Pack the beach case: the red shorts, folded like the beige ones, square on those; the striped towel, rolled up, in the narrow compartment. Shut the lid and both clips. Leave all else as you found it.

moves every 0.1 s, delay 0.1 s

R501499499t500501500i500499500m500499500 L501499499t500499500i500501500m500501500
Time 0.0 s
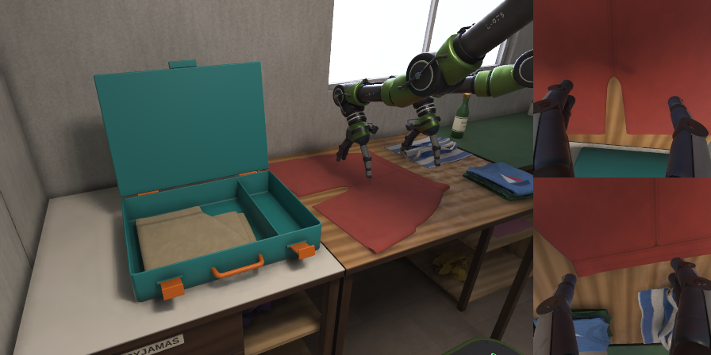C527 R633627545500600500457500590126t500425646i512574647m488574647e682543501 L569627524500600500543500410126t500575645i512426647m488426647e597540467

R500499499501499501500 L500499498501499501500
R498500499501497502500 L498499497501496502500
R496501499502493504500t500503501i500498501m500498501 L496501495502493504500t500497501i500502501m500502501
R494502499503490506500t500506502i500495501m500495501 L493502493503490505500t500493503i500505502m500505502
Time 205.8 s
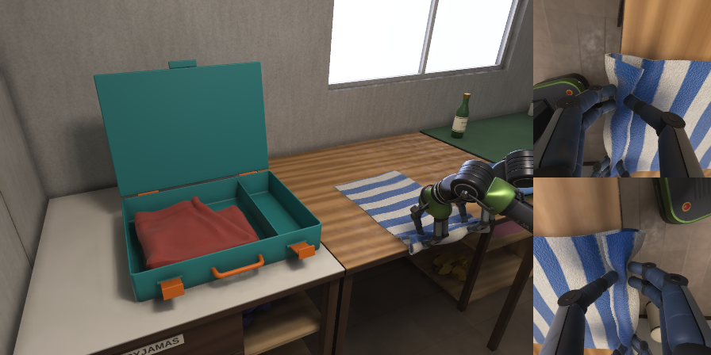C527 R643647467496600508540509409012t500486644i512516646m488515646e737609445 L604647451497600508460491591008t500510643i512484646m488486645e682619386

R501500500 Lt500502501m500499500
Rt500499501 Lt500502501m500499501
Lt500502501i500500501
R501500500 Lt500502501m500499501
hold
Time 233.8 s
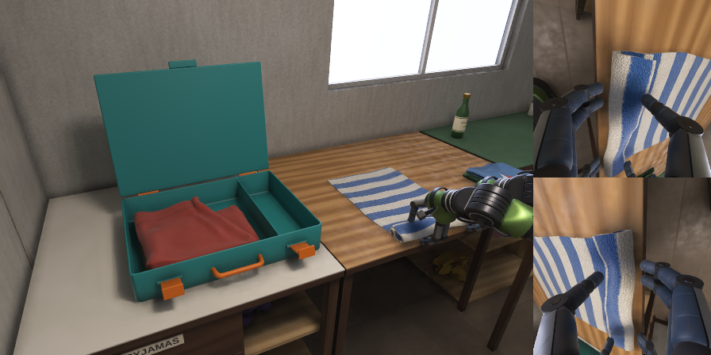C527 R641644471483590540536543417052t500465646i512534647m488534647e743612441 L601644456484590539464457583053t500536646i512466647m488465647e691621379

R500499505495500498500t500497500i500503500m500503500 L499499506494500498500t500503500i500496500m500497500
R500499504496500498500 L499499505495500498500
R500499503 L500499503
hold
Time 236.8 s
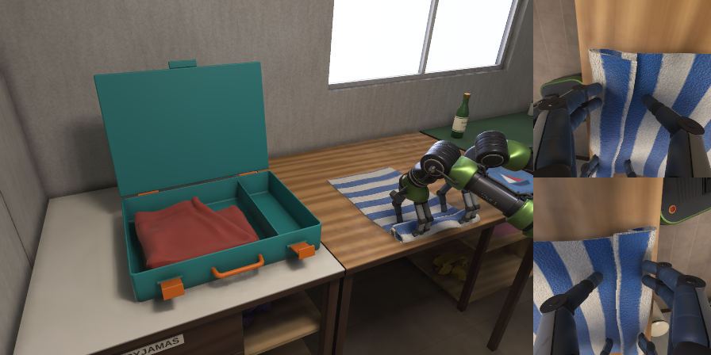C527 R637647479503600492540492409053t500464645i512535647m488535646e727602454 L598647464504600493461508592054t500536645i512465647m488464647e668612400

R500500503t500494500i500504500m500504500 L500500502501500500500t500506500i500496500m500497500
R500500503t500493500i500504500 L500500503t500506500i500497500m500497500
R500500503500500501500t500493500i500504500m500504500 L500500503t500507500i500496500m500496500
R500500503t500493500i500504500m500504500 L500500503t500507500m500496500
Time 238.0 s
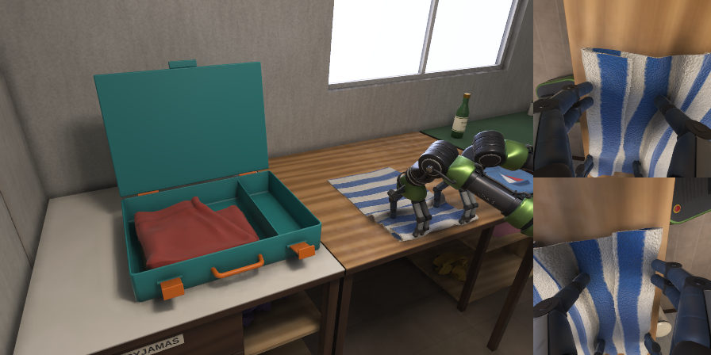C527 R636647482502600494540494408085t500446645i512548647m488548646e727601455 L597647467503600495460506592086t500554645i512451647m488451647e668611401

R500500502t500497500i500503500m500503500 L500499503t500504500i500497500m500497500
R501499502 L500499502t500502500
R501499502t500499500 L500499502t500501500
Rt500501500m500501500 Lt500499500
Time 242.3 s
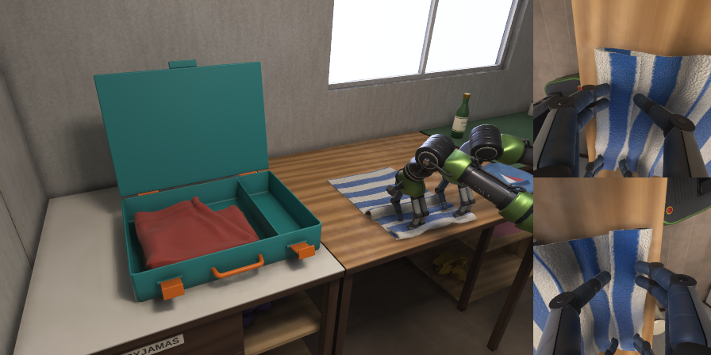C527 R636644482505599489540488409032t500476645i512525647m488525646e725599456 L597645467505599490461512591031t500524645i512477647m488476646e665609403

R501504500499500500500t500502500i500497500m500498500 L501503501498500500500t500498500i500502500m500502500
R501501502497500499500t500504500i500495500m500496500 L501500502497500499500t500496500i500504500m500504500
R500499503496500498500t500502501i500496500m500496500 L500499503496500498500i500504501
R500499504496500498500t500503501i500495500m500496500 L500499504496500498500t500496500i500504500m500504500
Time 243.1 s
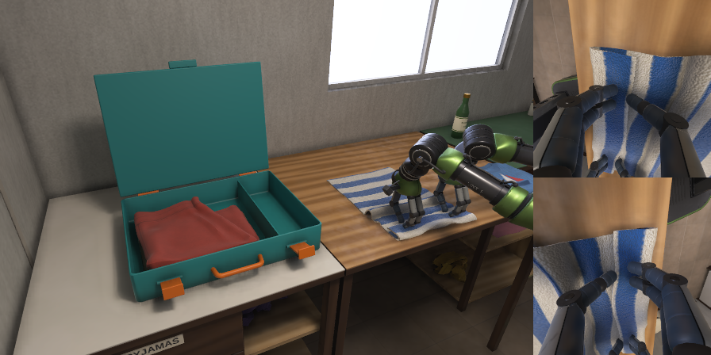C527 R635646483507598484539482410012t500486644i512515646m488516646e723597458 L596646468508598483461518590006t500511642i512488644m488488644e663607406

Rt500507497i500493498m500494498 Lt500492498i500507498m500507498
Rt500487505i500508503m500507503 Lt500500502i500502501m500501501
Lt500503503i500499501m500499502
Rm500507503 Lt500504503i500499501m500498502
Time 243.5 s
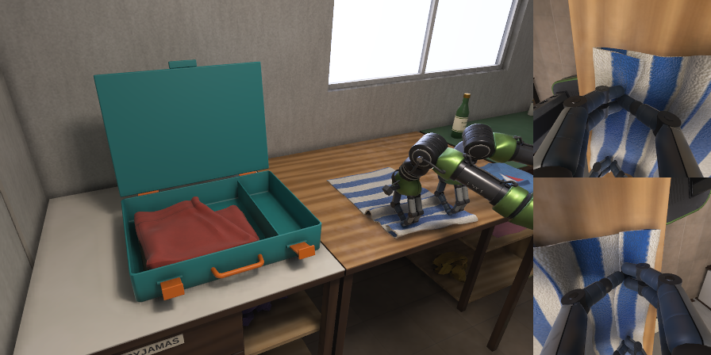C527 R635646483507598483539482410009t500487644i512512646m488513645e723597458 L596646468507598483461518590000t500504641i512494644m488493644e663607407

Lt500504503
Lt500504502i500498501m500498501
Ri500501500 Lt500511503i500491503m500492502
hold
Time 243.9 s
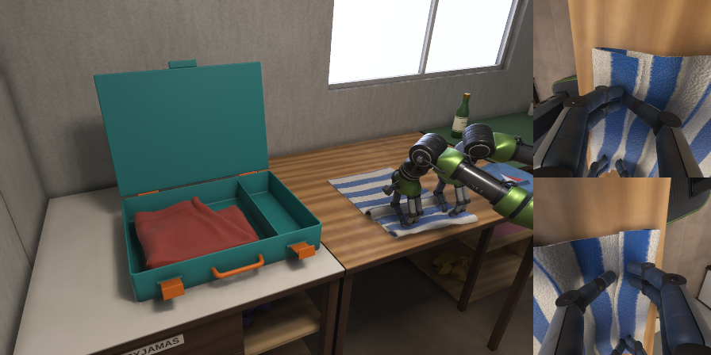C527 R635646483507598483539482410016t500483645i512515646m488516647e723597458 L596646468508598483461518590000t500508643i512492645m488492645e663607407

hold
Lt500505501
Li500499500
hold
Lt500503501
R502498500501500501500i500501500 L501498500t500503501i500499500m500499500
R502497499502500501500 L502497499501500500500
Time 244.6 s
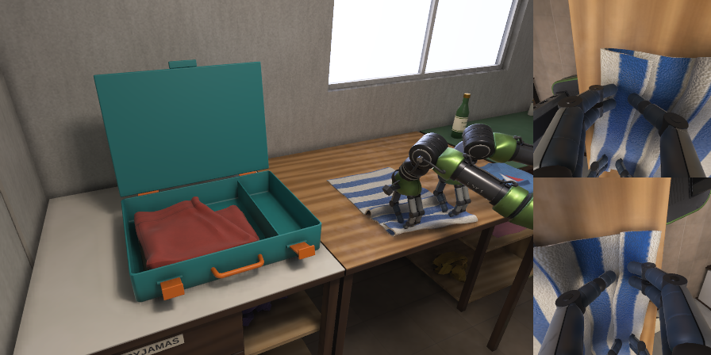C527 R635646483507598483539482410016t500483645i512516646m488516647e723597458 L596646468507598483461518590015t500517645i512485647m488485647e663607407

R503495496503500501500t500498500i500502500m500502500 L502495498503500501500t500505501i500498500m500498500
R504492494504500502500 L503493496505500502500m500498500
R505492491505500502500t500497500i500503500m500503500 L503492495506500503500t500506500i500497500m500497500
R506494491505500502500 L504492494505500503500t500503500
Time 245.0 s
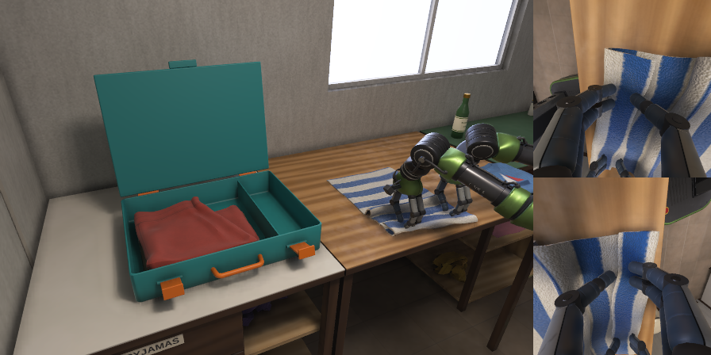C527 R636644482505599487540486409019t500481645i512518646m488517647e725599456 L596644467506599487461514591021t500521646i512483647m488483647e665609404

R505496491t500496500i500504500m500504500 L504495493i500496500m500496500
R505498492500500500500 L504497494500500500500
R504499492498500499500t500496500i500504500m500505500 L504499494498500499500t500502500i500495500m500495500
R504500493497500499500t500497500i500503500 L504500494496500498500
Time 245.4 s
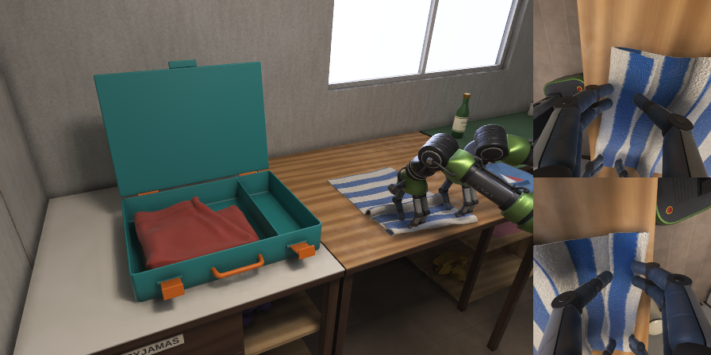C527 R637643479504599491540490409026t500478645i512521647m488521647e726601455 L597643466504599491461510591027t500523646i512479647m488479647e666610402

R504500493496500499500t500496500i500505500m500505500 L504501493496500498500t500504500i500495500m500495500
R504500494496500498500 L504500494496500498500
R504502494498500499500t500496500i500504500m500504500 L504502494498500499500t500504500i500496500m500496500
R504505494502500501500 L503504494502500501500
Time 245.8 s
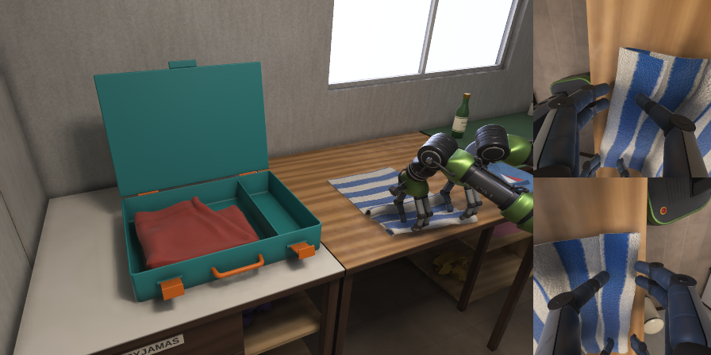C527 R638643477506599486539485409035t500473645i512526647m488526647e726601455 L598643463507599486461515591035t500527646i512474647m488474647e666610402

R504507493505500503500t500497500i500503500m500503500 L504507493506500503500t500503500i500497500m500497500
R504507493508500504500 L504507492508500504500
R505505492508500504500 L505505491508500504500
R505503492507500503500 L506503489507500503500t500500499
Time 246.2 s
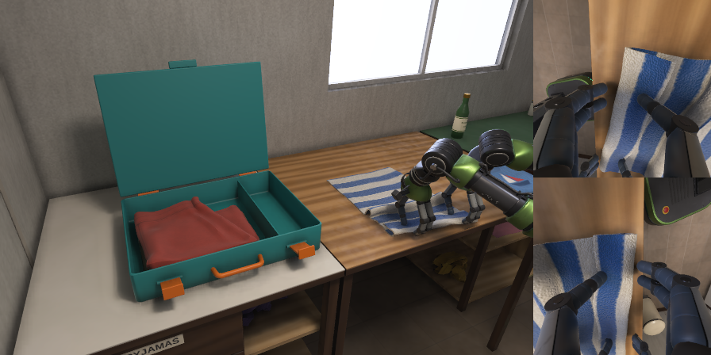C527 R639645475504600491540490409042t500470645i512529647m488529647e729603453 L599646461504599491461510591042t500531646i512471647m488471647e669612399

R505502493506500502500 L506502488506500502500
R504502493506500502500 L506502488505500502500
R504502493506500503500 L506502488506500503500
R504502492507500503500 L507502488507500503500
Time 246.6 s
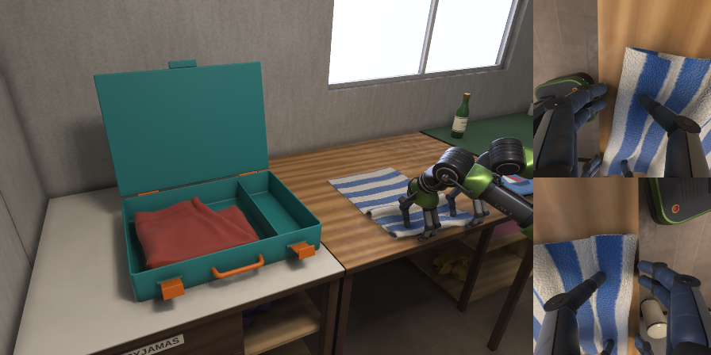C527 R640646472500600499540499408043t500469645i512530647m488530647e732606450 L601647458501600499460501592043t500531645i512471647m488471647e674616393

R505502491508500504500 L507502487508500503500t500499500
R505502491510500504500 L506502488509500504500
R505503491511500505500 L506503489511500505500
R504503493513500506500 L505504490513500506500
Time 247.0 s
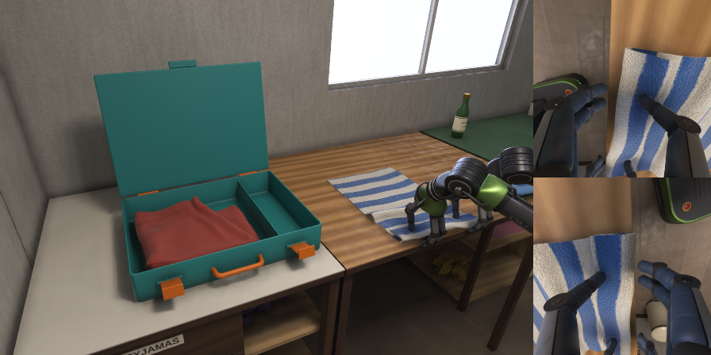C527 R641647470496600509540510409043t500469645i512530647m488530647e736608446 L602647454497600509461491591043t500531645i512471647m488471647e680619387

R504504494513500506500 L504504492513500506500t500499500
R503503495511500505500 L503503494511500505500
R503502497508500503500 L502501497508500503500
hold
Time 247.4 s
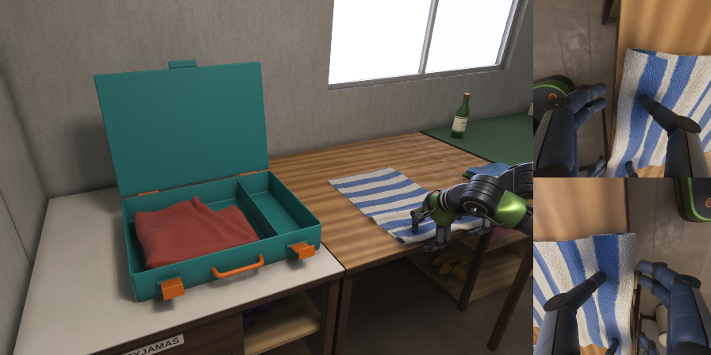C527 R642648468489597524538526411043t500469645i512530647m488530647e741611443 L603649451490597524462474589043t500531645i512471647m488471647e688621381

Rt500501501
hold
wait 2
Lt500499501
R501500500t500500499
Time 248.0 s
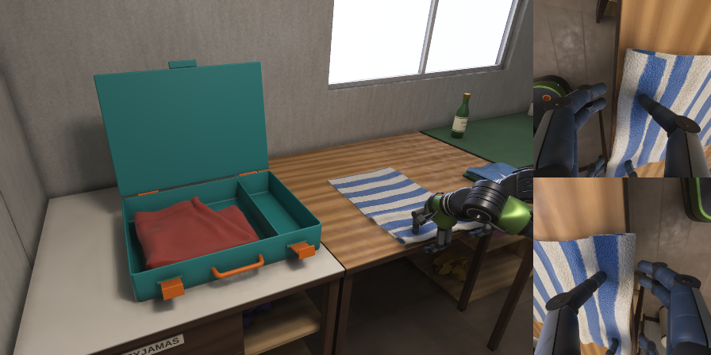C527 R642649467488595527538530412043t500470646i512530647m488530647e742611442 L603649451489596527462471588042t500530646i512471647m488471647e690621380

R500501500
hold
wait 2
L501499500502500501500t500501500i500499500m500499500
L501498500504500502500t500503499i500497500m500497500
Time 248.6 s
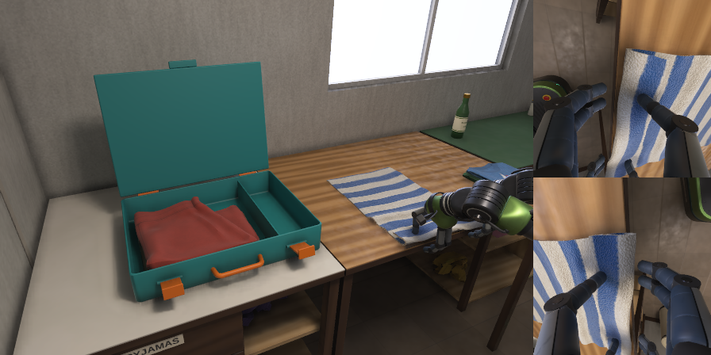C527 R642649467488595527538530412043t500470645i512530647m488530647e741611442 L603649451489596527462471588042t500530646i512471647m488471647e690621380

L501497501506500503500t500504499
L501496501506500503500t500504499
L500497502502500501500t500504500i500497500m500497500
Rt500499500 L500498503498500499500t500502500
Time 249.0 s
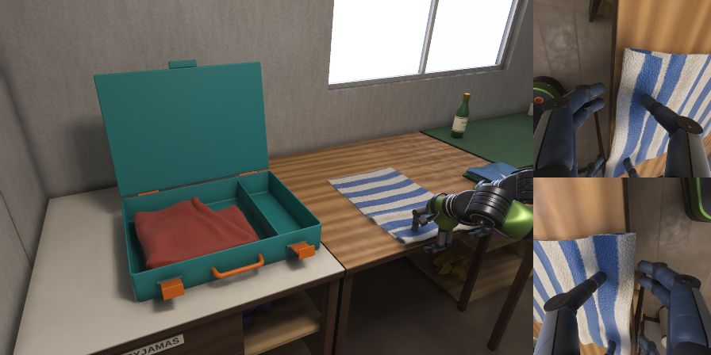C527 R642649467488595527538530412043t500470645i512530647m488530647e741611442 L603648451486593533463464586049t500534645i512468647m488468647e692621378

L499501504492500497500
R501501500i500501500m500501500 L500503503490500496500t500499500i500501500m500501500
R502501498502500501500 L502503500494500498500m500501500
R503501497504500502500t500499501 L503502496500500500500t500497500i500503500m500503500
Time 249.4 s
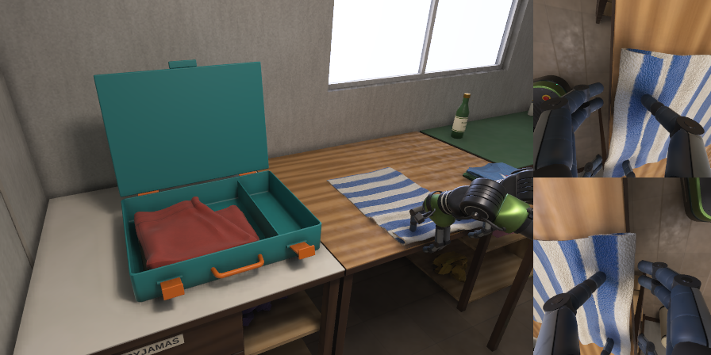C527 R642649467488595527538530412044t500469645i512530647m488530647e741611442 L603649452490596525462473588051t500535645i512467647m488467647e689621381

R503501496505500502500 L505502493505500502500t500495499i500505499m500504499
R503502496505500502500 L504502492508500503500t500497500i500503500m500503500
R503502496504500502500t500501500 L504501493508500503500t500496499i500504499m500503499
R503501498503500502500 L503501494506500503500t500490498i500508498m500508499
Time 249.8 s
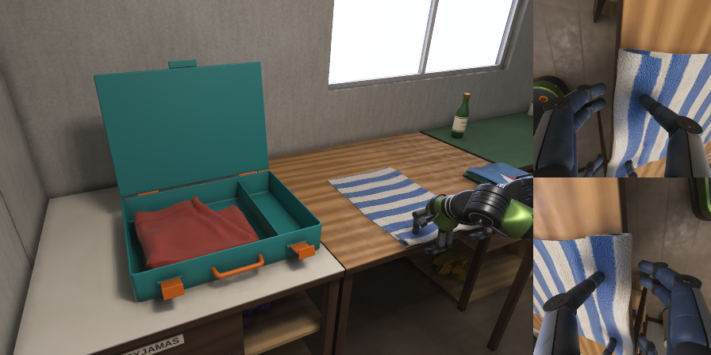C527 R643650466486593533537536414046t500467646i512530647m488530647e743612441 L604650450488594531463467587045t500532645i512470647m488470646e691621379

R502501499502500501500t500502499 Lt500499500i500499500m500500501
Rt500503499 Lm500498501
Lt500504502
hold
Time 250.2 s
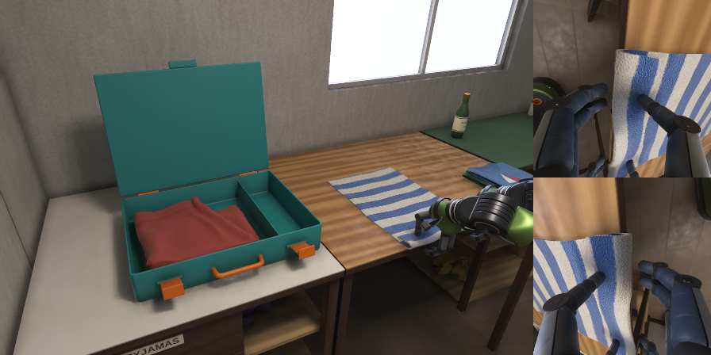C527 R643650466485592535537539415045t500468645i512530647m488530647e744612441 L604650449486593535464463585041t500530645i512471646m488471647e694622377

Rt500502500 Lt500502501
hold
Ri500498500m500498500 L501500501501500500500t500499500i500501500m500501500
R501500501501500501500t500506499i500495499m500495499 L501500501502500501500
R500500501502500501500t500502500i500499500m500498500 L500500502503500501500t500497500m500502500
R500500502504500502500t500509498i500494499m500493499 L500500502504500502500t500491498i500506499m500507499
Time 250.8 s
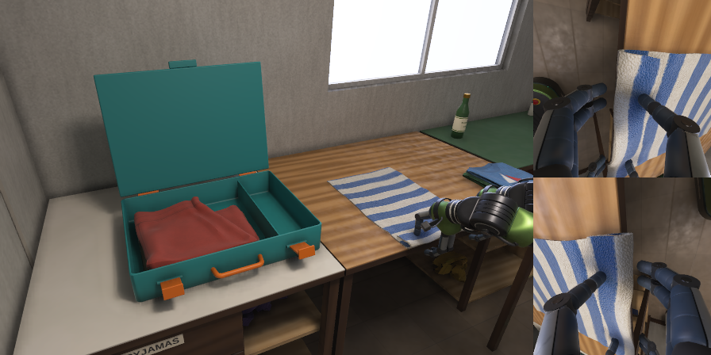C527 R643650466484592536536539416040t500470645i512528646m488528646e744612441 L604650449485592536464461585043t500531646i512471647m488471647e695622377

R500500502505500502500t500503500i500498500m500498500 L500500503505499502500t500498500i500501500m500502500
R500500503506500502500t500505499i500496499m500496499 L500500502505499502500t500491498i500507499m500507499
R500499502502500501500t500512497i500491498m500491498 L500499502502500501500t500498500i500502500m500502500
R500498503497500499500t500520493i500484495m500484495 L500498502497500499500t500495499i500504499m500504499
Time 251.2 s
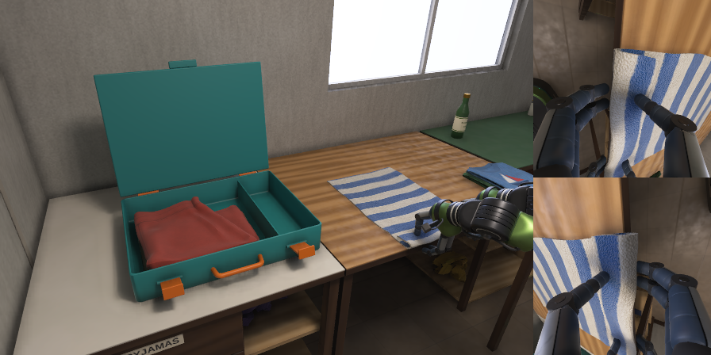C527 R643650467482589541536545418032t500475644i512524646m488524646e744613440 L604650450483590541464456582031t500524645i512476646m488477646e696622376

R500497503491500497500t500521492i500483495m500483495 L500497503491500497500t500490497i500508498m500508498
R500496503486500494500t500515495i500488497 L500495503486500495500t500499500i500501500m500501500
R499495503483500493500t500505500i500493500m500493499 L500494503484501493500t500493498i500505499m500505499
R499495505482500493500t500499503i500498501m500497501 L500495503482500492500t500486495i500510497m500511497
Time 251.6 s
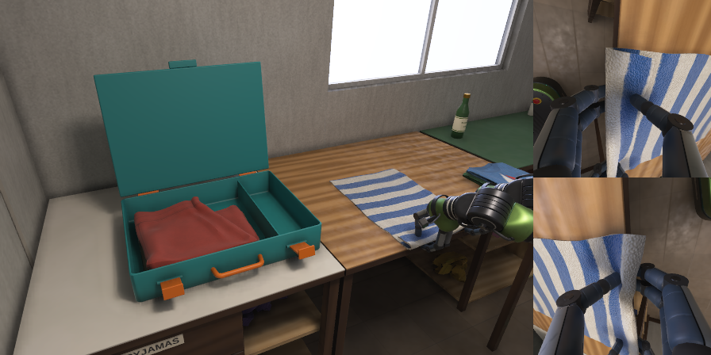C527 R642649467486594531537534414003t500492639i512512643m488512643e743612441 L604649451487594531463466586022t500520644i512480645m488481645e693622378

R499495505482500493500t500498503m500498501 L500495504482500492500t500482493i500514496m500515495
R500495504482500493500t500494503i500502501m500502501 L500495503482500493500t500487495
R500495504482500492500t500490504i500505502m500505501 L499494503482500493500t500495499i500505499m500507498
R500495504482499492500t500489504i500507502m500507502 L499495503482500493500t500500502i500502501m500502501
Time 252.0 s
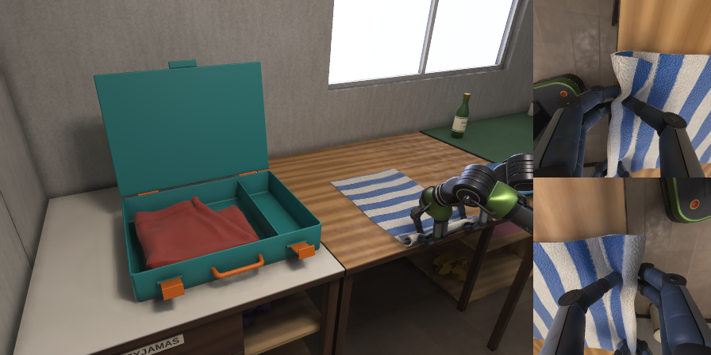C527 R642648468495599510539511409007t500489642i512513645m488513645e738609445 L603648452496599510461489591001t500508640i512489643m488490643e683620385

R499496504482499492500i500504501m500504501 L499495504482500493500t500501502i500501501m500501501
R499496504483500492500t500494503m500502501 L500496504483500492500t500505503i500498501m500498501
R500497504483500493500t500497501m500499500 L500496504483500492500t500508504i500495502m500495502
R500497504482500493500t500498501 L499496504482500492500t500509503i500494502m500494502
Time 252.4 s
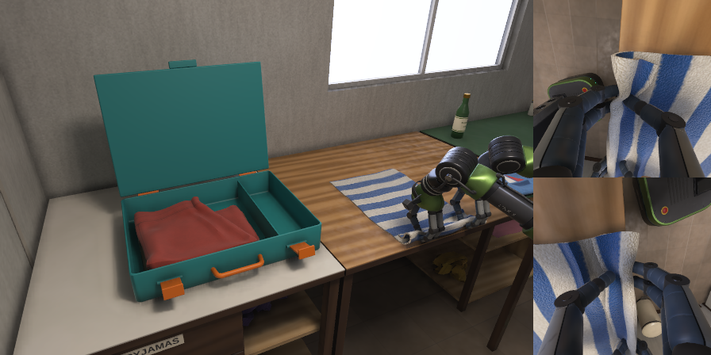C527 R642646469505599489540488409019t500482645i512518646m488518647e731605450 L603647452506599489461513591006t500511643i512488645m488488645e674616393

R500498504482500493500t500502500i500499500 L499496504482500493500t500507503i500497502
R499498505482500492500t500506498i500496499m500496499 L499497504482500493500t500506502
R499499504482500492500t500512495i500491497m500491497 L500498504482500493500t500500501i500501500m500502500
R499498504482500492500t500514494i500489496m500488496 L499498505482500493500t500495499i500504499m500505499
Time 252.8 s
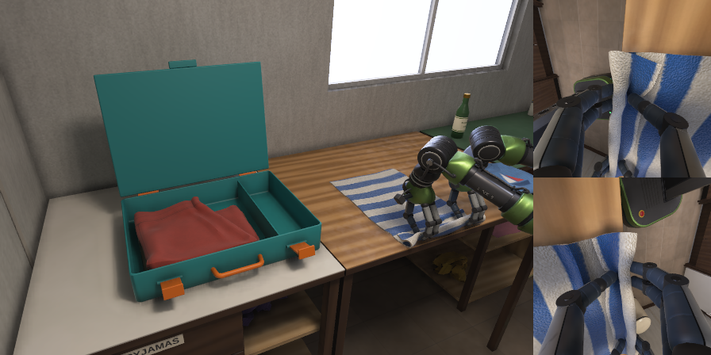C527 R641646470514594468538465414013t500486644i512516646m488515646e725600456 L602645453515593468463536586016t500517645i512483647m488483647e666610402

R500498504482500493500i500491497 L499498505483501493500t500491497i500507498m500508498
R499498505483500493500t500506498m500494498 L499498504483500493500t500492497i500507498m500507498
R499498505483500493500t500510496i500491497m500491497 L500498504483500493500t500491496i500508497m500508497
R499497505484500494500 L500498505484500493500t500494498m500506498
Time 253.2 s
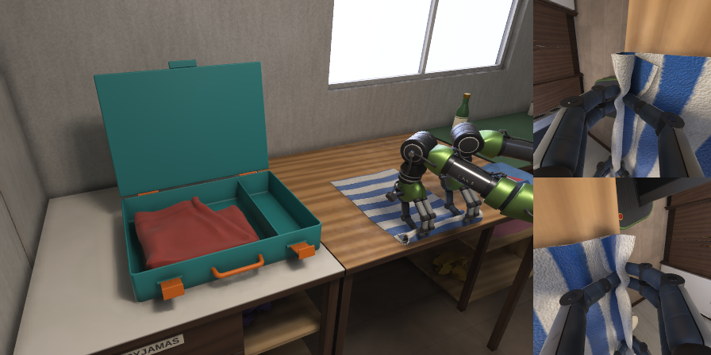C527 R641645471523583449533444424001t500492642i512510644m488511644e719592463 L602645455523583449468556576003t500510643i512489645m488490645e659603411

R500498504486500495500t500513494i500488496m500488495 L500498504486500494500t500493497i500506498m500506498
R500498504490501496500 L500498504490500496500m500506498
R501498502493500497500i500489496 L500498502493500498500
Rt500511495i500490496m500489496 Lt500494498
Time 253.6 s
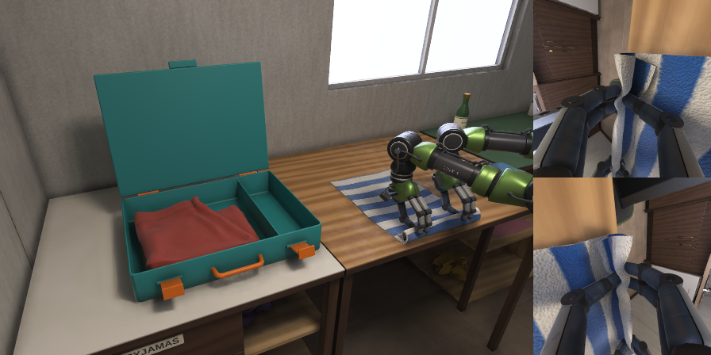C527 R640645472528572436529430434000t500493641i512510645m488510645e712582469 L601644456528571436472570566001t500509643i512490645m488490645e654594419

R502499500499500500500t500509496i500491496m500490496 Li500505498
Rt500508497i500492497m500491497 Lt500495498m500505498
R502499500m500492497 Li500504499
Rt500507497i500493497 L502499500t500496499m500504499
Rm500493497 Lt500497499i500503499
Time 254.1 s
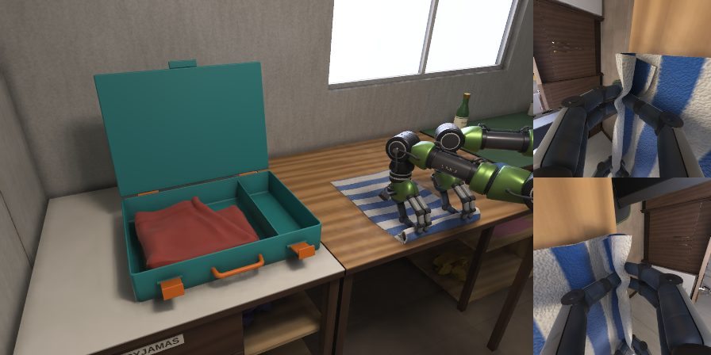C527 R640644472528570435528429436000t500493642i512510645m488510645e711580470 L601644456529570435472571564002t500509643i512490645m488490645e653593421

Rt500506498i500494498m500493498
R503498499t500505499m500494498 Lt500498499i500502499m500503499
Ri500495498 Lt500499500
Rt500504499i500495498 Li500501500m500502500
Rt500502500i500496499m500496499 Lt500499500
Rt500501500i500497499m500497499 Lt500499500m500501500
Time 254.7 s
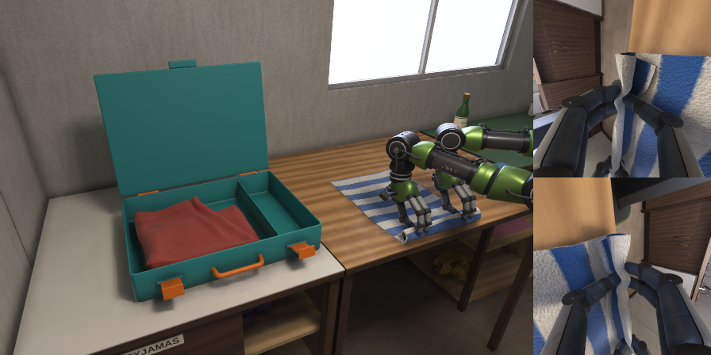C527 R640644472528570435528429435001t500492643i512511646m488511646e711580470 L601644456528570435472571564003t500510644i512489646m488490646e653593421

Rt500500501i500498500m500498500 Lt500500501i500501500
Rt500499501 L502498500501500500500i500501500
R501498500503500501500t500498501i500499500m500499500 L501498501503500501500t500501500i500499500m500500499
R501497501506500503500t500495501i500502500m500502500 L501497501506500502500t500504500i500497500m500497500
R500496503510500505500t500493501i500504500m500504500 L500496503510500504500t500505500i500496500m500496500
R500496505513500506500t500494501i500504500m500504500 L500496504513500506500t500506501i500496501m500495501
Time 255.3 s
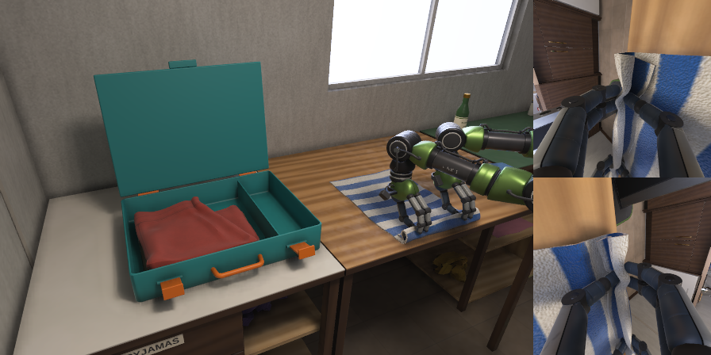C527 R640644473528573437529431433005t500489645i512511646m488511647e712582469 L601644456528572437472569567006t500512645i512488646m488489646e654594420

R500496506514500506500t500496500i500504500m500504500 L499496506514500506500
R499497507513500505500t500497500i500504500m500504500 L499498507513500506500t500503500i500497500m500497500
R498498507514500506500 L498498507514500506500t500502500m500498500
R498499506516500507500t500498500m500502500 L498498506516500507500t500502500i500498500m500498500
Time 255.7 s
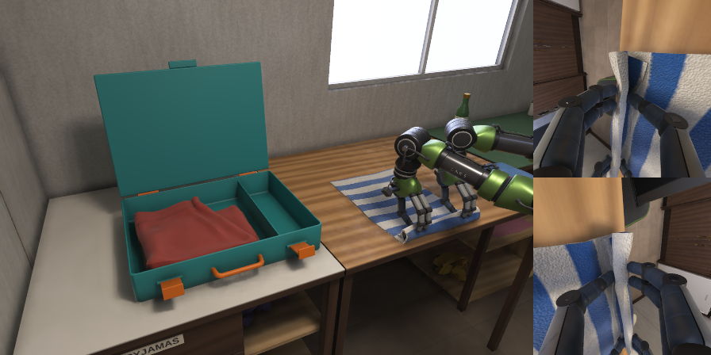C527 R639643475522583449534445424016t500483645i512516646m488516646e716589465 L601643458522583449467556577016t500517645i512484647m488484647e657599415

R500499504518500508500 L499498504518500508500
R501498502518500508500t500498500i500501500m500501500 L500498502518500508500i500498500m500498500
R502498501518500508500t500499500 L501498501518500508500t500501500
R501498499518500508500 L502498500518500508500i500499500
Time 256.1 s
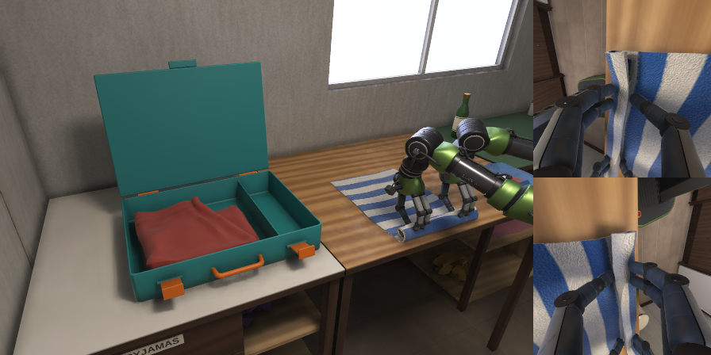C527 R638643477514594467537465414020t500481645i512518646m488518647e721595460 L599643461514593467463536586020t500519645i512482647m488482647e661605408

R501498499518500508500 L502498499518500508500
R501498498518500507500t500499500i500501500m500501500 L502498498518500507500
R502498499515500506500 L502498498515500506500
R502499499512500505500 L502498499512500505500
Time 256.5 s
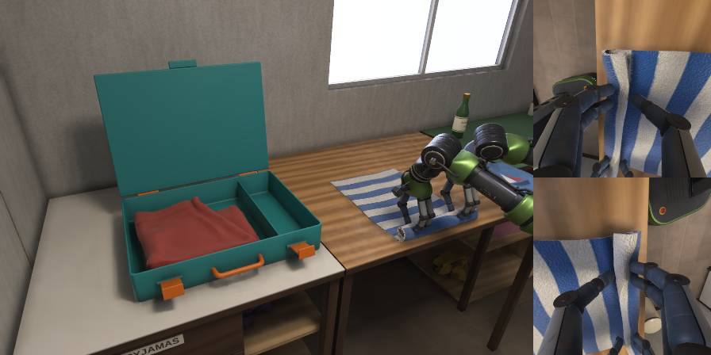C527 R638643478505599489540488409021t500480645i512519647m488519647e727601454 L599643461505599489461512591021t500520645i512481647m488481647e668612400

R502499500507500503500 L501499500507500503500
L501499500
hold
hold
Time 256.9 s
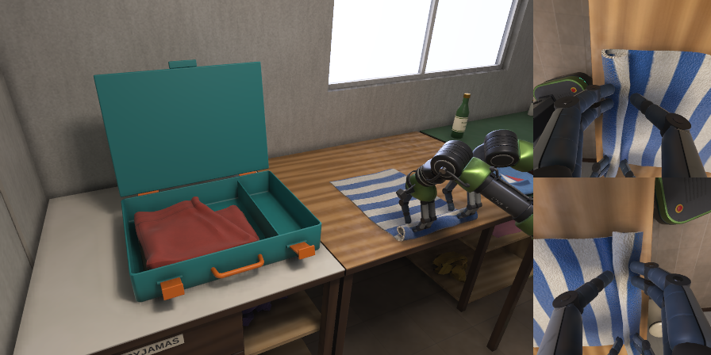C527 R638643478500600499540499408023t500479645i512519647m488519647e729603452 L599643461501600500461501592021t500520645i512481647m488481647e672614396

hold
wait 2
R502499499503500502500 L502499499503500501500
R502498498507500503500m500499500 L502498499507500503500
R502497497512500505500t500504499i500497499m500497499 L502497497512500505500
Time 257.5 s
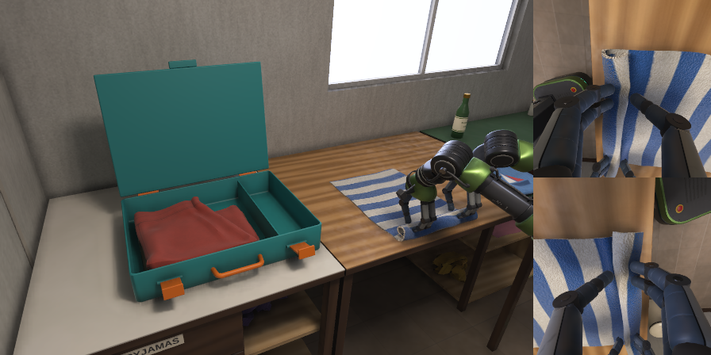C527 R638643478500600500540500408023t500479645i512519647m488519647e730604452 L599643461501600500461500592021t500520645i512481647m488481647e672614396

R502496496516500507500t500502500i500498500m500498500 L502495497516500507500i500501500m500501500
R503496496517500508500t500504499i500497499m500497499 L503496496517500508500t500496499i500503499m500503499
R504497495517500508500t500502500i500498500m500498500 L503496496517500507500t500497500i500503500m500503500
R503498496515500506500t500503499i500497499m500497499 L504497496514500506500t500494498i500505499m500505499
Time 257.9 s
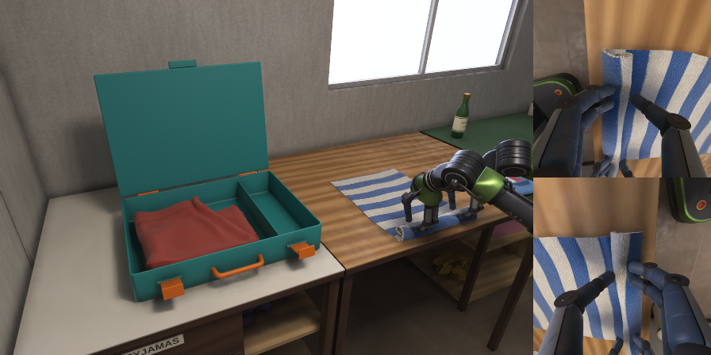C527 R638642477493598517539518410018t500482645i512517646m488517646e734607448 L599642460493598517461482590020t500519645i512482646m488482646e678618389

R503499496511500505500t500509497i500493498m500493498 L503498495511500505500t500498500i500502500m500502500
R502499496t500500501i500500501m500500501 L503499496t500495499i500504499m500504499
R503499497501500500500t500506498i500496499m500495499 L502499497501500501500t500501501i500500501m500500501
R501499498493500497500t500512495i500490497m500490497 L502499499493500497500t500497499i500504499m500504499
